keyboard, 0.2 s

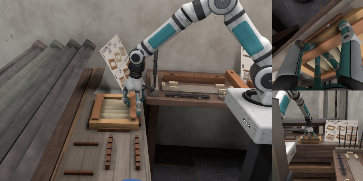R 6 574 1057, -7 100 2, -100 -7 -2, 29, tips 0 -25 146, 89 -29 145, 13 17 146, -13 17 146, -98 -32 141. Camera 1446, 2 43 90, 100 -4 0

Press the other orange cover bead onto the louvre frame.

> f2 x15
